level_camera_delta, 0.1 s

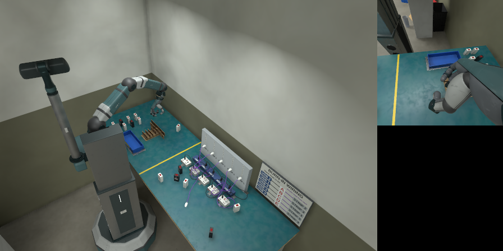R -223 1335 1691, 36 84 -41, -92 40 0, 18, tips 17 24 106, 17 70 108, 6 44 74. Base. Camera 1617, 1 65 76, 100 -1 0

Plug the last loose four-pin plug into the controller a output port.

R501500500500500500501t500500501i500501500m500500500 B445498532
